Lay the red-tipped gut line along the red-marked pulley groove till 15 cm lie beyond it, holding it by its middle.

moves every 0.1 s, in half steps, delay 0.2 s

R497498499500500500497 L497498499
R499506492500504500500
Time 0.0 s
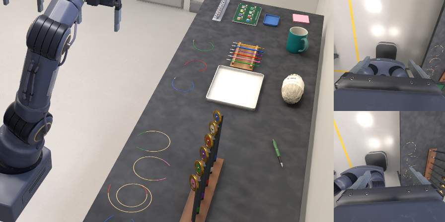C537 R463698617500600500596500471110e438670549 L400705653500600500596500471110e336669615

R505518483500510500490
R513536470500518500500
R521554457500526500491
R524566447502534499500
R527572444502536499492
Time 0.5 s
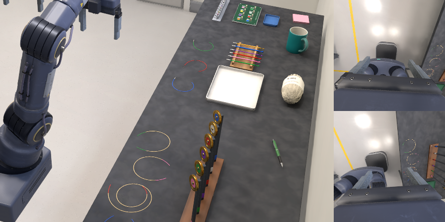C537 R466706611499600500591500459091e434670544 L400704653500600500596500471110e336670615

R528574441499538498500
R530578441499538498491
R530578441500538500500
R530578441500538500492
R530578441500540500500
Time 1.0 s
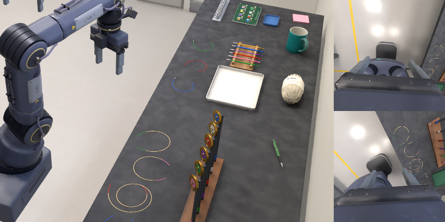C537 R475729594499600500569501427067e423671537 L400704653500600500596500471110e336670615

R528576441499540498491
R528576441499538498500
R530576441499538498492
R530576441500538500500
R530578441500538500491 L497500499
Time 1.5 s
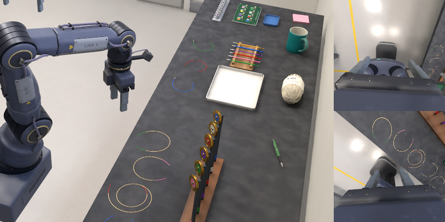C537 R483749580500600500541500409049e419670539 L400704653500600500596500471110e336670615

R530578441499538498500
R529578443499538498492
R529580443499538498500
R529582445499536498494
R526580448500534500500
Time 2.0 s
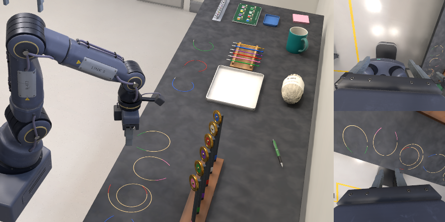C537 R492773563500600500503500400026e429668548 L400704653500600500596500471110e336669615

R522576454500530500500
R518558466499522498500
R511540477499514498500
R506520487499508498500
hold
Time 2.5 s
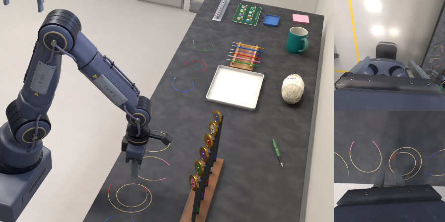C537 R497789554500600500482500402026e446671559 L400705653500600500596500471110e336669615

hold
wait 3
R496498499
hold
hold
R498500501500500500496
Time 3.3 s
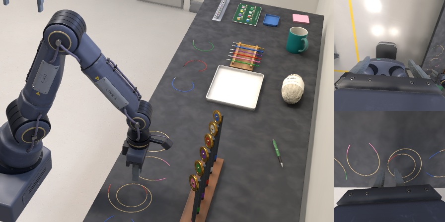C537 R497790553500600500481500402026e447671559 L400705653500600500596500471110e336669615

R499514503500498500500
R499528504500496500494
R499536504500496500500
R499534504502496499500
R499526503
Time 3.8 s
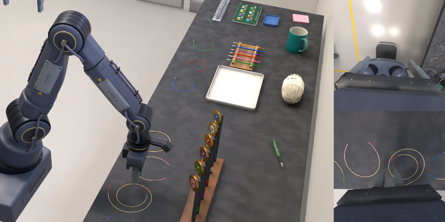C537 R498795554500600500483500401020e452673562 L400705653500600500596500471110e336670615

R498516501
R497512499
R497510499
hold
hold
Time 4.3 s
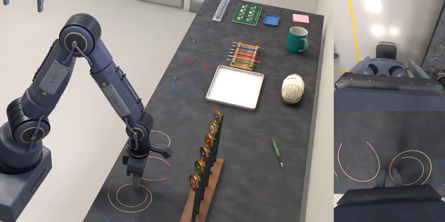C537 R498800555500600500484500401020e456676564 L400704653500600500596500471110e336669615

hold
R497506499500500500480
hold
hold
hold
R499498498500500500508
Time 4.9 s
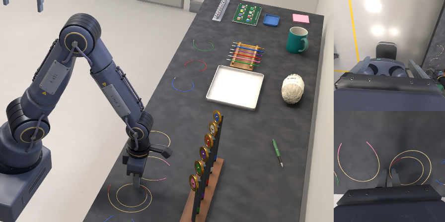C537 R498800554500600500484500401001e456676564 L400705653500600500596500471110e336670615

hold
hold
hold
hold
hold
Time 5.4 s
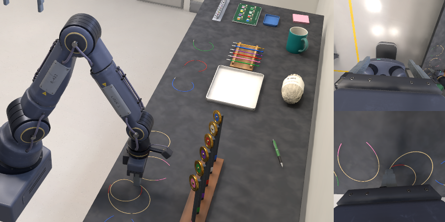C537 R498800554500600500484500401007e456676564 L400705653500600500596500471110e336670615

hold
R498492501500500500493
R498484501499500498500
R499476498501502496500
R497468499504504492500
R497460499507508489500
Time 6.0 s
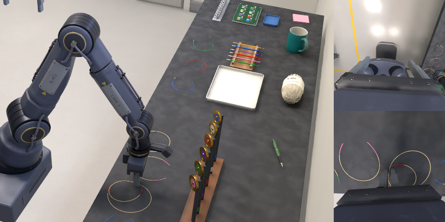C537 R498798555501600500484500401000e453674563 L400705653500600500596500471110e336669615

R498454501508510487500
R500446500509512484500
R501440502510514481500
R501434502515516476500
R501434502516518473500
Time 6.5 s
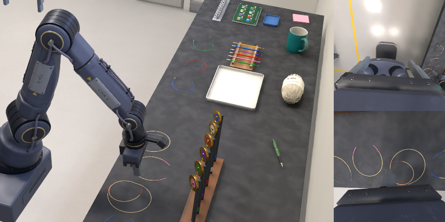C537 R498786555513599506475509403000e436669554 L400705653500600500596500471110e336669615

R503434503518520474500
R505436502520520474500
R506436504520518474500
R504436505521516476500
R508438506521516476500
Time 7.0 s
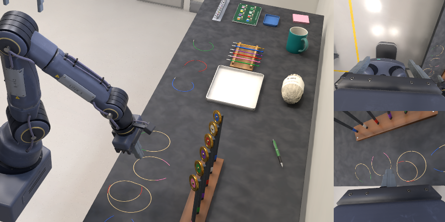C537 R500768556539591517464532412000e412668544 L400704653500600500596500471110e336670615

R511438507523518475500
R511438507525516476500
R513438508525514476500
R518438508525514476500
R520442508525514476500
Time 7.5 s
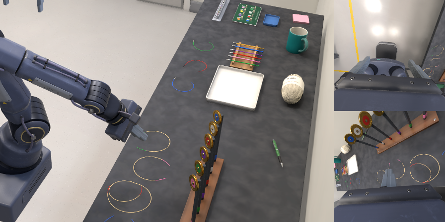C537 R503751557561574528462558428000e396673537 L400704653500600500596500471110e336670615

R522442509528512477500
R527446510528510477500
R533450509528510477500
R535452509528510477500
R541454509530510477500
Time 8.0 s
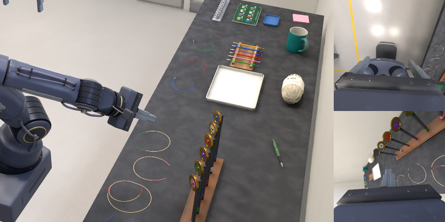C537 R509736560578551535470581450000e391680525 L400704653500600500596500471110e336670615

R545460507531508479500
R549466508531506479500
R551472505530504477500
R548480504527504480500
R544484504524504483500
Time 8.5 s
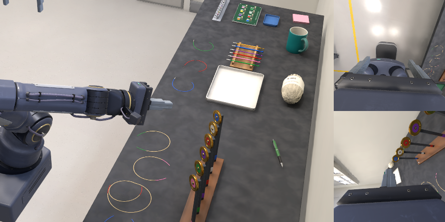C537 R522726562589523540485596477000e404695503 L400704653500600500596500471110e336669615

R537488502521502486500
R530492500517502488500
R522494501512502492500
R513496502509500495500
R504498501505500496500
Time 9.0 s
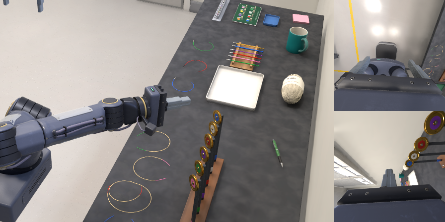C537 R533723563592503540498600497000e420714489 L400704653500600500596500471110e336670615

hold
hold
hold
R494504500495498504500
R489512500490496508510
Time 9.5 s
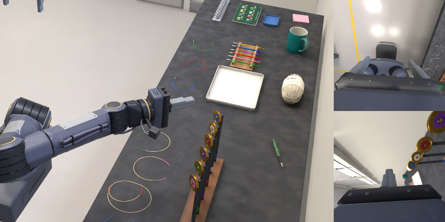C537 R535723563592500540500600500000e422718488 L400704653500600500596500471110e336669615

R481520500486492514506
R475530502481490517508
R473536501478488521500
R470538500476486523500
R470540500475486524500
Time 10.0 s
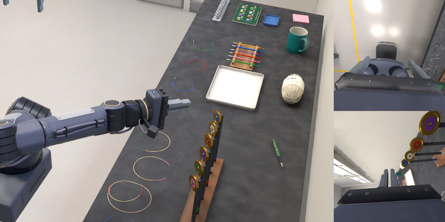C537 R531729563588515545490599487010e414703496 L400704653500600500596500471110e336669615

R468542501475486524504
R468540499476486521500
R467538497474486522503
R467540497475486524500
R468538499475486524500
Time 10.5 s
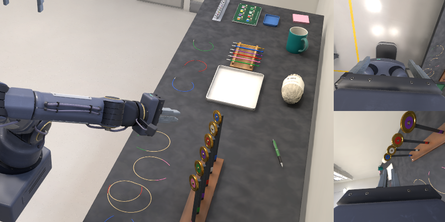C537 R523740562576544548473589463013e409686512 L400704653500600500596500471110e336670615

R467538497475486524500
R466540495475486524505
R467538497476486523500
R467536497476486523500
R466536495475486524500
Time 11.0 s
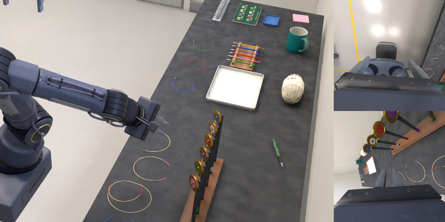C537 R514751562557570543461569439018e411676526 L400704653500600500596500471110e336669615

R466536495474486522504
R466538493474486522500
R466540493475486524500
R469546492475486524500
R473552490476486523500
